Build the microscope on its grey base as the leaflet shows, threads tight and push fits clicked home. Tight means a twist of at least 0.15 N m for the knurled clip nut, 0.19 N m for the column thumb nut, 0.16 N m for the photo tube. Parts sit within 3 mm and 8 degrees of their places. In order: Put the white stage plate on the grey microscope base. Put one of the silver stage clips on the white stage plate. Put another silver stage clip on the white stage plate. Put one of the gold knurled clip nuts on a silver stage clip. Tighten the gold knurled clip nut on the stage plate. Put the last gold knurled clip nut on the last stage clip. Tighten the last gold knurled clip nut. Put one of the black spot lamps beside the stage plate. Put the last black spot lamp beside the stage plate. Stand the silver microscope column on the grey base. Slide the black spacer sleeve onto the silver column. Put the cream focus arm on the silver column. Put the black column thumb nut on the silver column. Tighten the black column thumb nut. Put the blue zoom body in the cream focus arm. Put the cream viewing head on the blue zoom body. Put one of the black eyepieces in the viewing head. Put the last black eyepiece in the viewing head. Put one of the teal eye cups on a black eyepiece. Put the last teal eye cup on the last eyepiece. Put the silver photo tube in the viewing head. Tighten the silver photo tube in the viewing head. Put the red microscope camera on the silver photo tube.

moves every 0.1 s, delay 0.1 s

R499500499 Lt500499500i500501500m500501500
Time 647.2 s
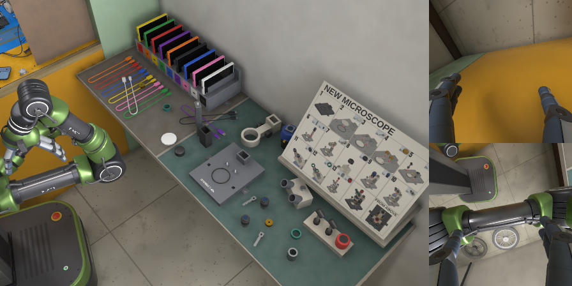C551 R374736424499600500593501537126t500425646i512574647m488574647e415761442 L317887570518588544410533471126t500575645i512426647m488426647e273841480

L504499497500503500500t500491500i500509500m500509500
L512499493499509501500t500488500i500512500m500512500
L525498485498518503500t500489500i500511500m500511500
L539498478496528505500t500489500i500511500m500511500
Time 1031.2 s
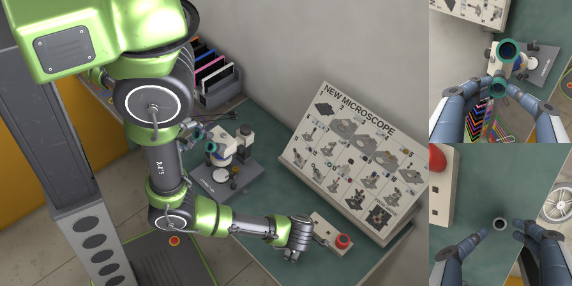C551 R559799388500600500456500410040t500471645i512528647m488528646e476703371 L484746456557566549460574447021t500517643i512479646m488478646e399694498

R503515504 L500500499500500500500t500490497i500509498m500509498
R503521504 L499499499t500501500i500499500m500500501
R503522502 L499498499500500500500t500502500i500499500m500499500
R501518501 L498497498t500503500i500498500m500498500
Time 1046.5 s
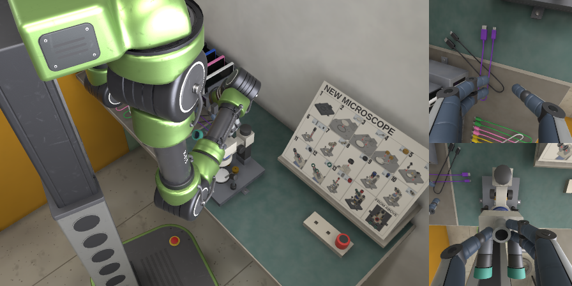C551 R506748465502600499561498421021t500480644i512517646m488520647e479703374 L475790520512598514435518426038t500528646i512473646m488473647e424703466

R499500500502564500500t500510497m500489497
R499499500503560500500m500489496
R499499501503543500500
hold
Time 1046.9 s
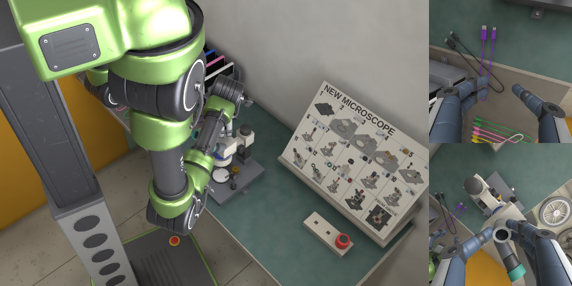C551 R506748465501600499503499400021t500481644i512517646m488520647e477703368 L475790520512598514435518426038t500528646i512473646m488473647e424703466

hold
hold
hold
hold
R499500500500499499500t500505499i500496499m500494499
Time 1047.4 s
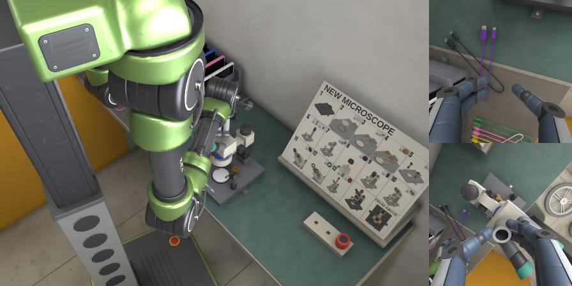C551 R506748465501600501490501401021t500481644i512517646m488520647e476703366 L475790520512598514435518426038t500528646i512473646m488473647e424703466

R499500499500494499500t500499500i500499500m500499500
R499500499499478499500t500498500i500501500m500501500
R498500499499459500500t500498500i500502500m500502500
R498500500499445500500
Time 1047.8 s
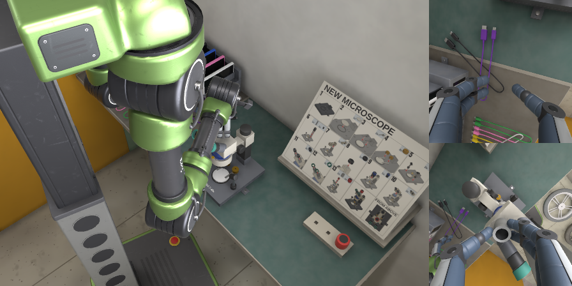C551 R506748465502600500504500400024t500479645i512519646m488521647e476703366 L475790520512598514435518426038t500528646i512473646m488473647e424703466

R499499500499438500500
R499499500499436500500
R499499500499435500500
R499499499499436500500t500501500
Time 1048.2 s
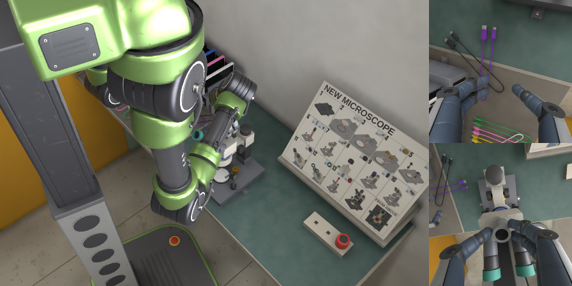C551 R505748465502600500568498427026t500478645i512520646m488522647e479703374 L475790520512598514435518426038t500528646i512473646m488473647e424703466

R499499499499439501500
R499499499500457501500
R499499499500477501500
hold
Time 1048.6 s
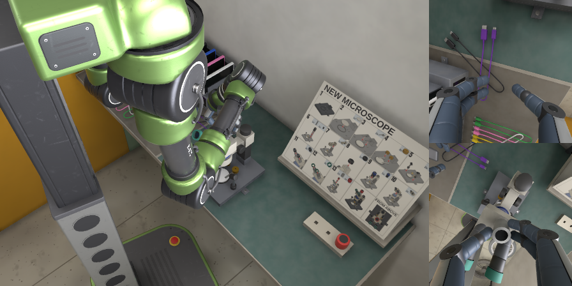C551 R505748465502600501598498482026t500478645i512520646m488522647e484702384 L475790520512598514435518426038t500528646i512473646m488473647e424703466

hold
Rt500501499
hold
hold
R500499499500501500500t500498501i500497501m500495500
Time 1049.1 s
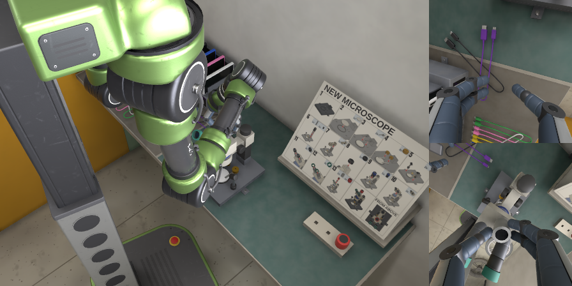C551 R505748465501600501599499485026t500479644i512520646m488522647e484702385 L475790520512598514435518426038t500528646i512473646m488473647e424703466

R500499499500502500500t500500501i500499500m500497499
Rt500504499i500496499m500495498
R499500499500505500500t500510497i500494497m500492497
R499500500500521500500t500505499i500497499m500496499
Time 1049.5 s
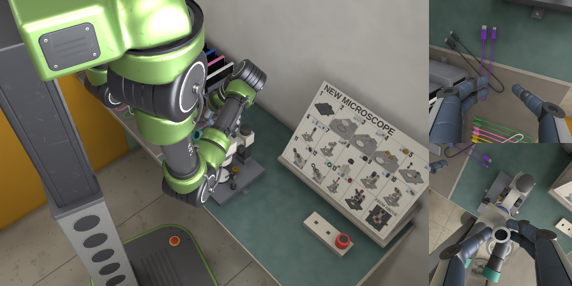C551 R505748465501600500599499483023t500479645i512518646m488520646e484702385 L475790520512598514435518426038t500528646i512473646m488473647e424703466

R499499500501539500500t500505498i500497499m500495498
R500499500501554500500t500506498m500494498
R500499499502561500500t500507498i500495499m500492498
R500499499502563500500
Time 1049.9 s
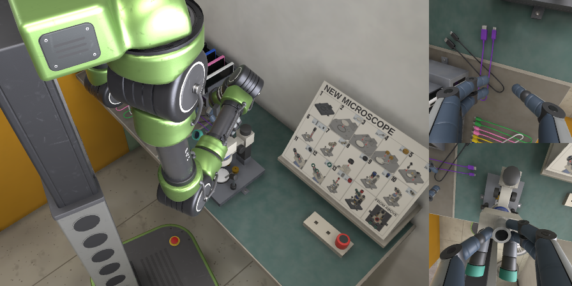C551 R505748465502600499581498441022t500480644i512517646m488520646e482703379 L475790520512598514435518426038t500528646i512473646m488473647e424703466

R499499500502564500500
R499499500502564500500t500507498
R499499500503560500500t500509497i500494498m500491497
R499499501503543500500t500510497i500493497m500490497
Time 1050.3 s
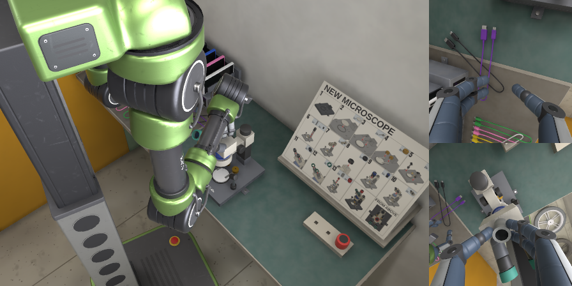C551 R506748465502600499519499402021t500480644i512517646m488520647e477703370 L475790520512598514435518426038t500528646i512473646m488473647e424703466

Ri500492497m500489497
hold
R499499500500502499500
hold
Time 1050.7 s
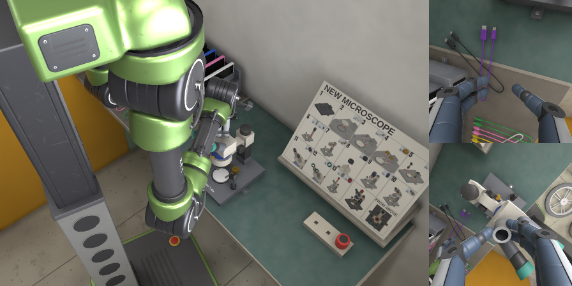C551 R506748465501600501490501400021t500481644i512517646m488520647e476703366 L475790520512598514435518426038t500528646i512473646m488473647e424703466

hold
hold
R499499500500498500500t500505499i500496499m500494499
R499499500500494500500t500500499i500499500m500499500
R499500499499478500500t500499500i500501500m500501500
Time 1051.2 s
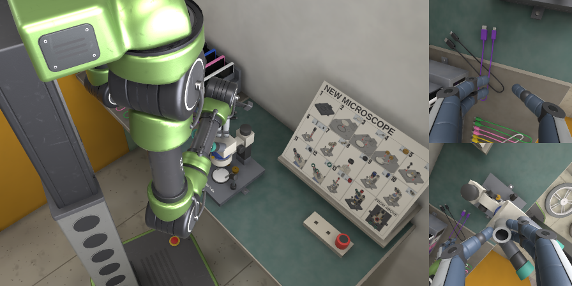C551 R506748465502600501491501400022t500480645i512518646m488521647e476703366 L475790520512598514435518426038t500528646i512473646m488473647e424703466

R498500499498459500500t500498500i500501500m500502500
R498500499498445499500
R498499500499438500500
R499499500500436500500i500500499
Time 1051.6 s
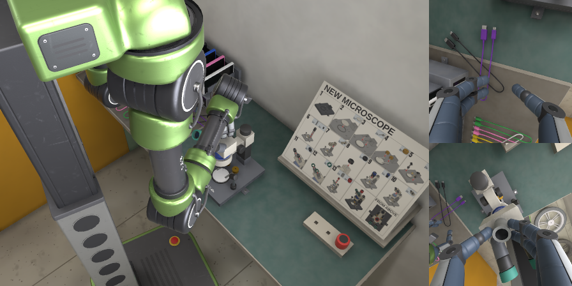C551 R506748465502600499536498407026t500478645i512520646m488522647e477703369 L475790520512598514435518426038t500528646i512473646m488473647e424703466

R499499500500435501500
R499499499499436500500t500501500
R499499499499439500500
R499499499499457501500
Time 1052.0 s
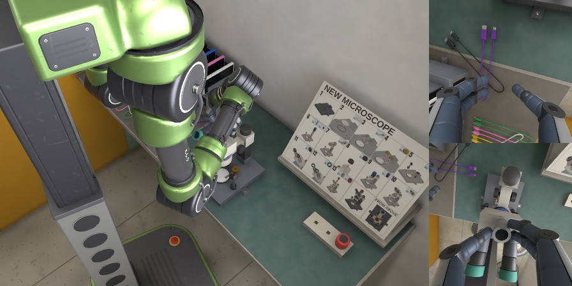C551 R505748465503600500590498457026t500478645i512520646m488523647e482703379 L475790520512598514435518426038t500528646i512473646m488473647e424703466

R499499499499477501500
R499499499
R499499498500498500500
hold
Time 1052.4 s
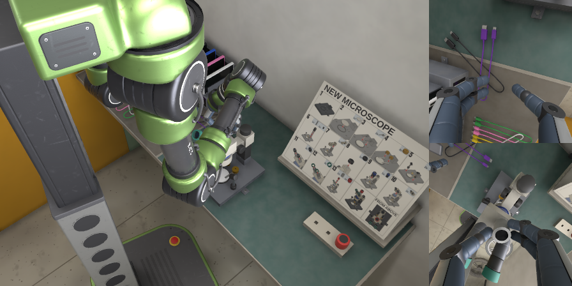C551 R505748465502600500599498485026t500479645i512520646m488523647e484702385 L475790520512598514435518426038t500528646i512473646m488473647e424703466

hold
R500500499500501500500t500498501i500497501m500494500
R500500499500502500500
Rt500499500i500502500m500498499
